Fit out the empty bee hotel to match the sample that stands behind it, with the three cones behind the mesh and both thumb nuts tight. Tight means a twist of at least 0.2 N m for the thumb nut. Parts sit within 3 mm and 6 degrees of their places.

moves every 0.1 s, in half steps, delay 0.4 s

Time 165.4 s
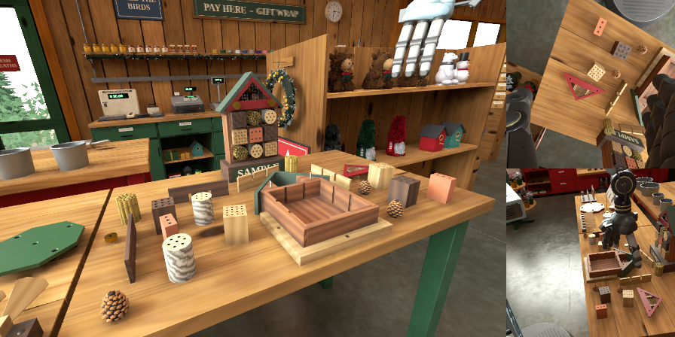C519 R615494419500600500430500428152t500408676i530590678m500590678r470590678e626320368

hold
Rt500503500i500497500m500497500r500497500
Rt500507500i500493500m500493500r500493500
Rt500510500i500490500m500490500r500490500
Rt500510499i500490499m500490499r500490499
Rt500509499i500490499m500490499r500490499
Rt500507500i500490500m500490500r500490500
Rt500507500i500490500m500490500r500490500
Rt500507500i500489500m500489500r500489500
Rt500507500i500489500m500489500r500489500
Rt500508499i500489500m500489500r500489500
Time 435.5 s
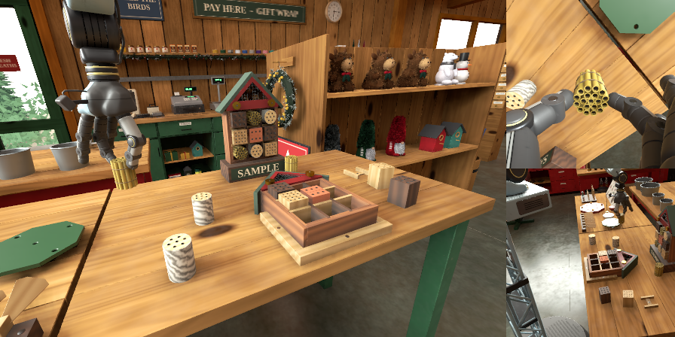C519 R423536383497600502408496540043t500466675i530598675m500532677r470602674e480384321

R634504466499470497500e545440561
R633502467498470496500e552446577
R632502469497472498500e557456588
R629504470498472499500e562464595
R625504469498474499500
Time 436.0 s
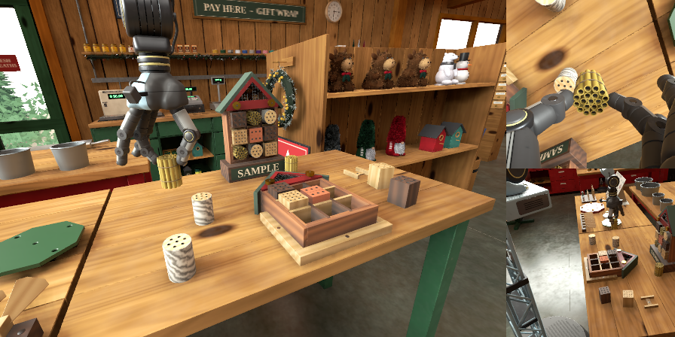C519 R455535375497600502401497517043t500466675i530595676m500532677r470602674e489363330

R621504469499474497500
R619502473498476499500
R623504469498474499500
R627504470498472499500
R623504469498474499500
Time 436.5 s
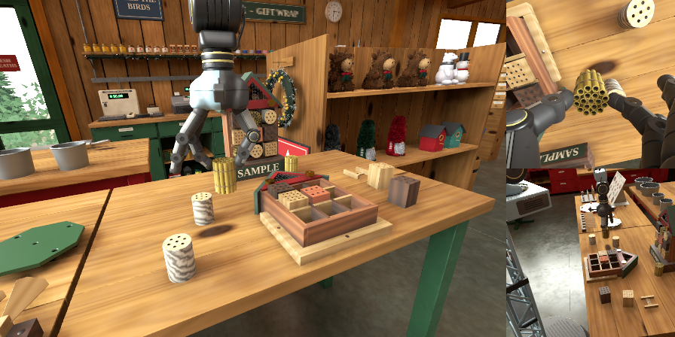C519 R488536366497600501400497491043t500466675i530595676m500532677r470602674e505352353

R607506473498478499500
R571516482498486499500
R537526492498492499500
R512522495
R503508499
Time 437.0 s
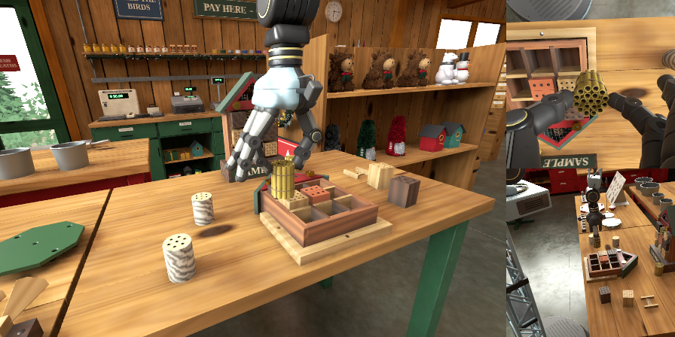C519 R519536359497600500405497468043t500466675i530595676m500532677r470602674e523352376

hold
hold
R500504500
R502516504500498500500
R504530505497498501500
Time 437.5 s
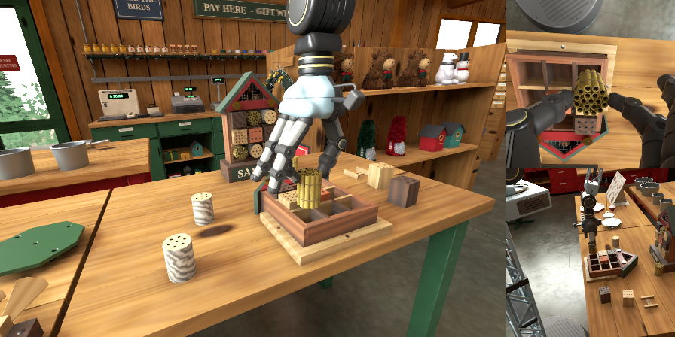C519 R529540356498600499408497461043t500466675i530595676m500532677r470602674e527358384

R504536505
R501534503
R500534500
R501538498
R502546501e496552519
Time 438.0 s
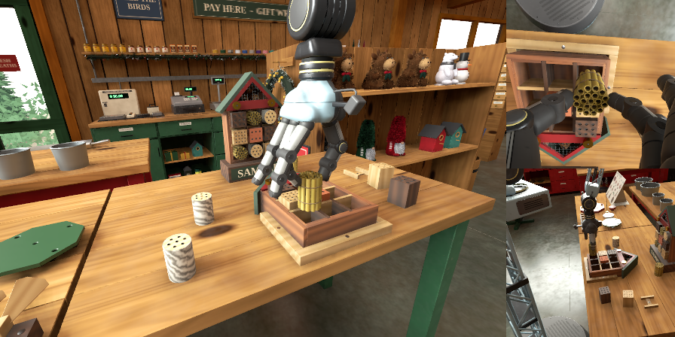C519 R529542357498600498408497461043t500466675i530595676m500532677r470602674e527361385

R501552503e496560519
R500544500e499548518
R498532499
R501516498
hold
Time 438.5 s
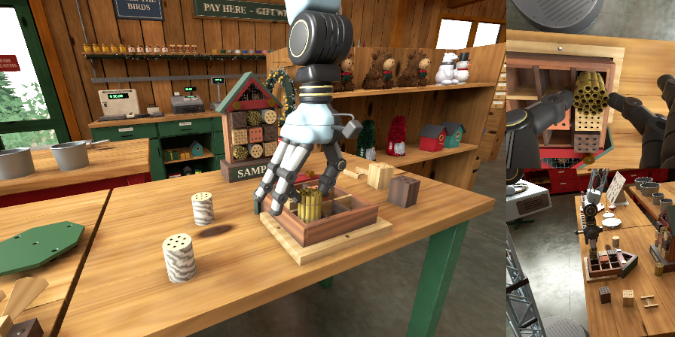C519 R529553357498600497408497461043t500466675i530595676m500532677r470602674e526372390

hold
R500498500t500517495m500473491r500505497
Rt500506499m500491498r500502499
Rt500499500m500500501r500501500
Rm500501500r500499500
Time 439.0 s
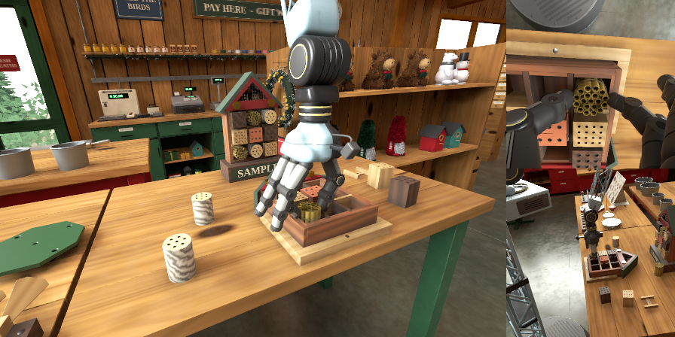C519 R529560357498600497408497461043t500466675i530595676m500532677r470602674e525380392

Rt500499500
R500496500m500500499r500498502
R500478500t500497500i500505497m500502500r500501500
R503458502t500493500i500513493m500506500r500509495
R520438509t500488500i500517491m500510500r500514491
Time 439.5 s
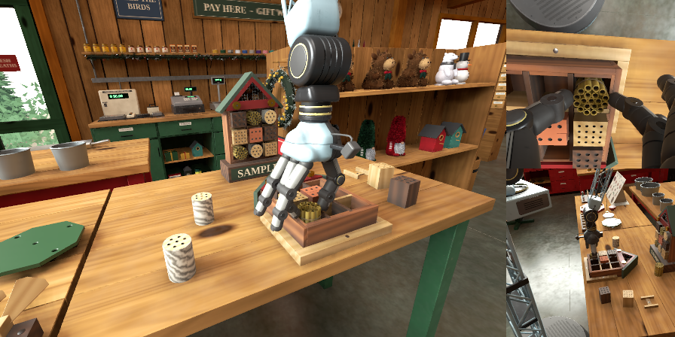C519 R529560357498600497408497461047t500464676i530595676m500534678r470602674e525380392

R544434519500498500500t500488500i500516490m500511500r500517488
R575456538t500490500i500514490m500510500r500512491e576456533
R599486549500498500500i500512491m500506500r500506495e596488557
R614502556500498500500r500506494e609506567
R615504554500496500500i500504496r500505495e610506561
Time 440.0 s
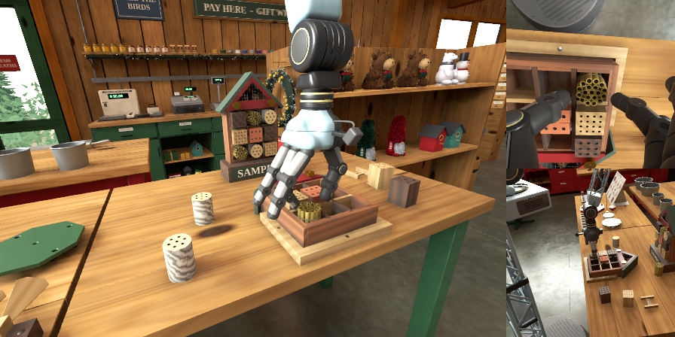C519 R531553358497600497408497461059t500458676i530607670m500540678r470608670e527372391

R615504554e613504553
R612504555501496498500i500501498e615502545
R613504556i500505496e615498538
R613504556500498500500i500505496
R614504554500498500500
